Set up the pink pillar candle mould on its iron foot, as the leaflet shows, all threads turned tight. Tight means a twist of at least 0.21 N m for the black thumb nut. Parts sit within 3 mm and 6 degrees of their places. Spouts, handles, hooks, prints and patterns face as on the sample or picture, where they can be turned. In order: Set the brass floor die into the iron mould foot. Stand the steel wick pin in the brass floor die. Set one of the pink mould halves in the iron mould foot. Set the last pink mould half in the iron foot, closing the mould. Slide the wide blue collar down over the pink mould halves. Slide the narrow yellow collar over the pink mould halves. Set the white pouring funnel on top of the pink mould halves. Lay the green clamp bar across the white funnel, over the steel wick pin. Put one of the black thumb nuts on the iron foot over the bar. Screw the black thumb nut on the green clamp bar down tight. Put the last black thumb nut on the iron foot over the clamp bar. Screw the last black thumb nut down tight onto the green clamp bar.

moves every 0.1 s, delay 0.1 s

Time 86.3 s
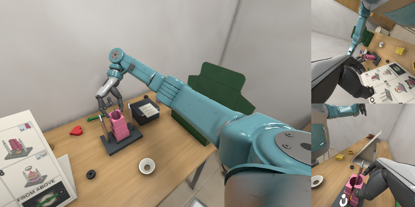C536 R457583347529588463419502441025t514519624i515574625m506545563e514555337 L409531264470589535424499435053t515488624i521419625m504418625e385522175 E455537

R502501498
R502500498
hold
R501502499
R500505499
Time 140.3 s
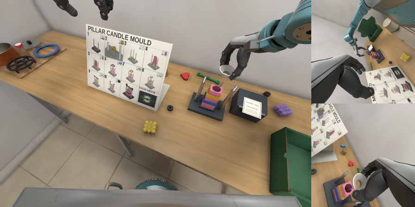C554 R560570335500600499500501600051t515514624i521579625m504579625e621535271 L463525327505589546401499511053t515488624i521419625m504418625e392532293 E502554

R501522503e499505501
R500516500
R500506500
R500501500500500500500
R500500500
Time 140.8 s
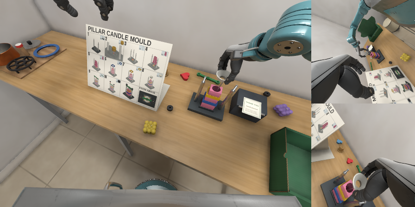C554 R560577336500600499503501600051t515514624i521579625m504579625e621536271 L463525327505589546401499511053t515488624i521419625m504418625e392532293 E502554

hold
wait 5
R502503500500500498500
R503507501499500497500
R502512501
R499517501
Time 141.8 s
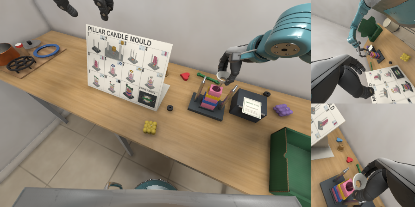C554 R561579336503600499503501600051t515514624i521579625m504579625e620537271 L463525327505589546401499511053t515488624i521419625m504418625e392532293 E502554

R498522501
R498523501
R499519501
R500514500
R500510500
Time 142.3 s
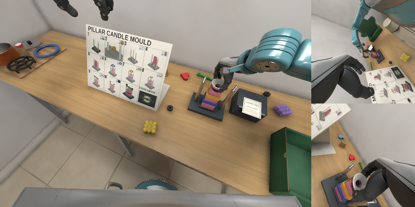C554 R561589337503600498503502600051t515514624i521579625m504579625e620541272 L463525327505589546401499511053t515488624i521419625m504418625e392532293 E502554

R500506500
R500503500
hold
hold
R500500500t500510499i500495500m500497500
Rt500503500i500498500m500499500
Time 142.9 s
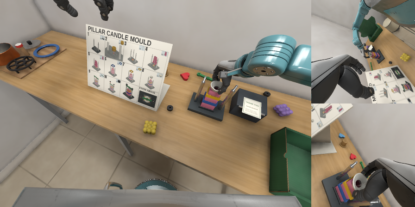C554 R561591337503600498503501600051t515514624i521579625m504579625e620542272 L463525327505589546401499511053t515488624i521419625m504418625e392532293 E502554

Rt500499500i500501500m500501500
Rt500499500i500501500
Rt500498500i500502500m500502500
Rt500498500i500502500m500502500
Rt500494500i500505500m500506500
Rt500494500i500506500m500507500
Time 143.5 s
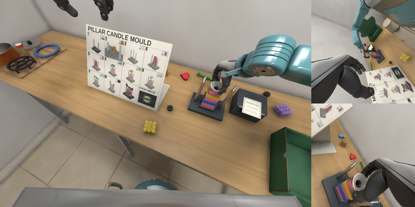C554 R561591337503600498503501600056t515511624i521582625m504582626e620542272 L463526327505589546401499511053t515488624i521419625m504418625e392532293 E502554

Ri500505500m500505500
hold
hold
hold
R500490500
R500479501500501500500t500504500i500497500m500497500
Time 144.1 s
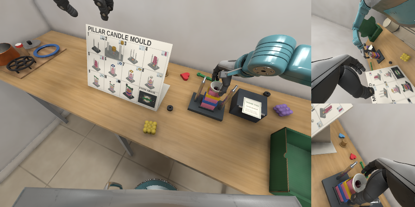C554 R561591337503600498503501600068t515505624i521588625m504588626e620542272 L463525327505589546401499511053t515488624i521419625m504418625e392532293 E502554

R502469506500503500500t500509500i500492500m500492500
R504466514500505500500t500513500i500488500m500488500e495484508
R509477530500510500500t500512500i500488500m500488500e490488514
R513492545501515500500t500510500i500490500m500493500e483495521
R515503553501517501500t500502500m500494500e478501524
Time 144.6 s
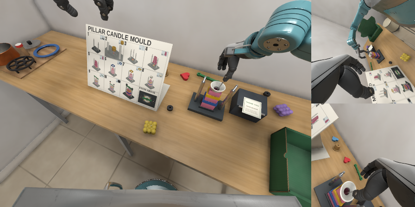C554 R563578343503600498511501599045t515517624i521577626m504577626e618536275 L463525327505589546401499511053t515488624i521419625m504418625e392532293 E502554

R516507554501518501500t500502500e475503525
R516510553501518500500t500499500m500499500e472504525
R516514552502518500500t500505499i500496499m500498499e468505527
R515521550502517500500t500500499i500499500m500499500
R514529545502515500500t500504499i500497499m500498499
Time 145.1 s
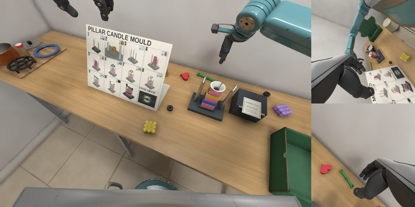C554 R571581370501600498542501591035t515521624i521570625m504571625e604538289 L463526327504589546401499511053t515488624i521419625m504418625e392532293 E502554

R511540535502512500500t500500501i500502500m500500501
R508548525502509500500t500502500i500499500m500499500
R505553514t500506499i500497499m500498499
R502553507501502499500t500500501i500501500m500500499
R501545502t500498500m500501500
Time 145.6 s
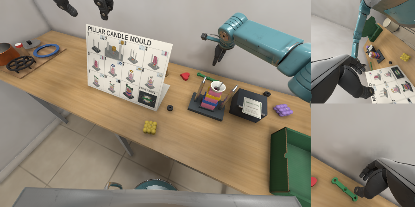C554 R576602386499600500559501581029t515525624i521568625m504569625e587547297 L463525327504589546401499511053t515488624i521419625m504418625e392532293 E502554

R500533500t500497501e491513500
R500518500
hold
R500501500
hold
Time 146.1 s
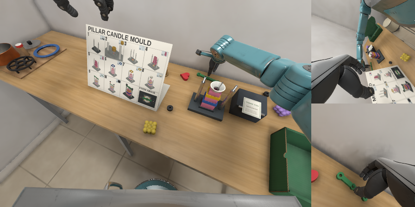C554 R576616387500600500559500581032t515523625i521570625m504570625e583554298 L463526327505589546401499511053t515488624i521419625m504418625e392532293 E502554

hold
R500507500
R500513500500500501500
R500518500
R500518501
R499518500
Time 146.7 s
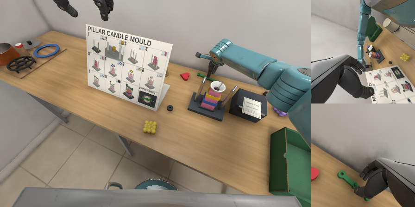C554 R576621387500600500559500581032t515523625i521570625m504570625e581556298 L463526327505589546401499511053t515488624i521419625m504418625e392532293 E502554

R500515500
R500509500
R500503500
hold
Rt500506500i500497501m500496501
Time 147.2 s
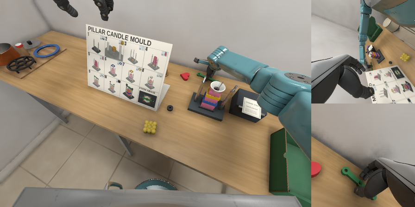C554 R576627387499600500559500581032t515524625i521570625m504570625e578559298 L463526327505589546401499511053t515488624i521419625m504418625e392532293 E502554

hold
Rt500506500i500496500m500495500
Rt500506500i500494500m500494500
Rt500505500i500494500m500494500
Rt500506500i500494500m500494500
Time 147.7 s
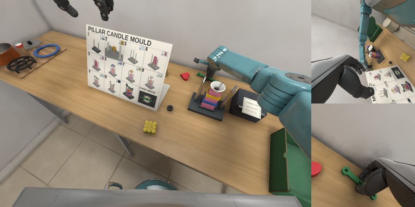C554 R576627387499600500559500581020t515529625i521564626m504564626e578559298 L463526327505589546401499511053t515488624i521419625m504418625e392532293 E502554

Rt500506500i500494500m500494500
Rt500504499i500494499m500496499
Rt500506498i500497499m500498499
Rt501513496i500494498m500496498
Rt502520493i499491496m500495497
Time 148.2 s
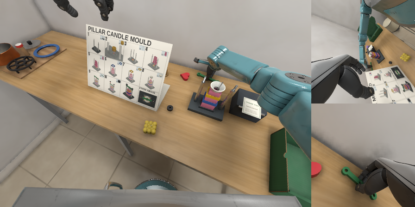C554 R576627387499600500559500581013t515531625i521559626m504559626e578559298 L463526327505589546401499511053t515488624i521419625m504418625e392532293 E502554

Rt502522493i499489496m500493497
Ri499489496
hold
Rt501519493
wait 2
R501492500
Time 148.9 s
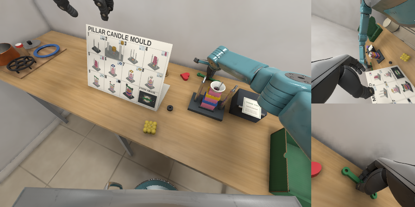C554 R576627387499600500559500581011t515534624i521559625m503560626e578559298 L463526327505589546401499511053t515488624i521419625m504418625e392532293 E502554

R500482499
R498470494499500500500t501516495i500490497
R496463486499501499500t500513496i500492497m501494497e528480495
R494462475499502498500t500514496i499491497m501493497e533479491
R491464467499502498500t501517495i499490497e532481489
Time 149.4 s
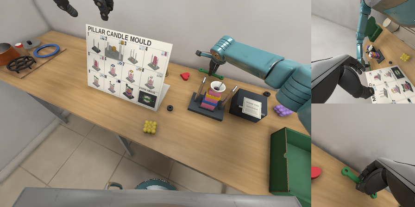C554 R575614383501600500560500580011t515533625i522559625m504560626e586554297 L463525327505589546401499511053t515488624i521419625m504418625e392532293 E502554

R490464463498503498500t501519494i499490496m500492497
R490464462498503498500t502520493i499489496
R489465462498503498500
R489465462498503498500m501492496
R489465463498503498500e511483494
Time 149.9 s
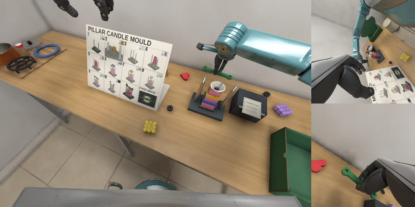C554 R570596364504600498564498577011t515534625i520558625m503560626e600545291 L463526327505589546401499511053t515488624i521419625m504418625e392532293 E502554

R490465463498503498500e509482495
R490465463498503498500e507483496
R489466462498503498500e504479497
R489472463498503498500e503474497
R490482466498503498500e502474497
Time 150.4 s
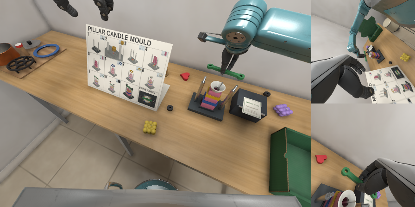C554 R564578344508600496567497574011t515534625i520558625m504560626e605536288 L463526327505589546401499511053t515488624i521419625m504418625e392532293 E502554

R494501478e499484499
R497515491498501500500e499493500
R499514498t501516494i500491496m500493497e500498500
Rt501514495i500492497m500494497e500499500
R500500500
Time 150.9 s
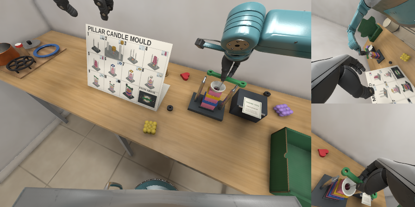C554 R562579336509599494569498572011t515533624i521558625m504560626e605529287 L463525327505589546401499511053t515488624i521419625m504418625e392532293 E502554

Rt501514496
hold
hold
hold
hold
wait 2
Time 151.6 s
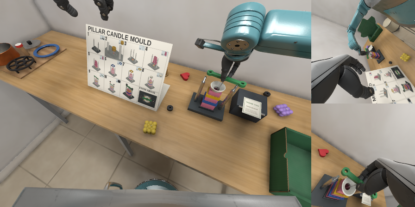C554 R562579337509599494569498572011t515533625i521558625m504560625e605529287 L463525327505589546401499511053t515488624i521419625m504418625e392532293 E502554

R499503501500502499500
R498507501500504499500e494496504
R498509501e495495503
R499508501500500500500e498496501
R500506502500496500500e501498499
R499503505499491500500
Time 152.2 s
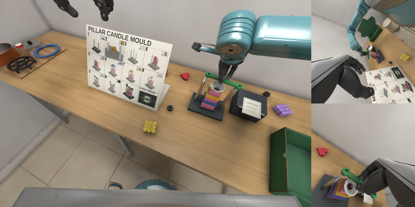C554 R562583337510599494571498570011t515533625i521558625m504560625e604528288 L463526328505589546401499511053t515488624i521419625m504418625e392532293 E502554

R499500506499489500500
R499500505499489500500
R499500503501493501500
R500500501502498504500
R502500499504500508500
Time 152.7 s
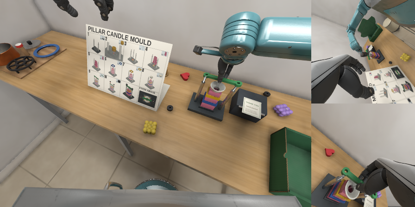C554 R561583339510599495559498581011t515533625i521558625m504560625e606527287 L463526327505589546401499511053t515488624i521419625m504418625e392532293 E502554

R503499498506500512500
R503499498507500513500
R503500498507499512500
R500500496505494508500
R498500495502489503500
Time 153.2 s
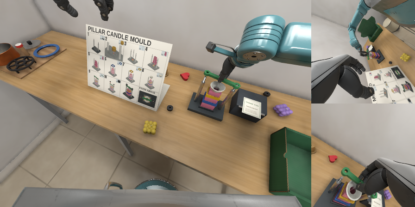C554 R562583339492600505559501581011t515533625i521558625m504560625e614531279 L463526327505589546401499511053t515488624i521419625m504418625e392532293 E502554

R497500495500490500500
R498500497500493499500
R499500498499496498500
R499501500498498496500
R498502501497500493500
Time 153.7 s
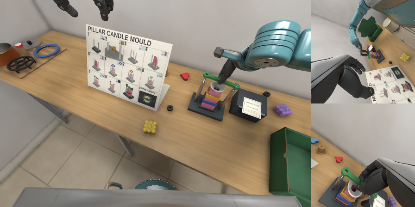C554 R561583337490599505547501588011t515533625i521558625m504560625e618531275 L463526327505589546401499511053t515488624i521419625m504418625e392532293 E502554

R497503501496500491500
R498503501497500494500
R500503501
R500502500
hold
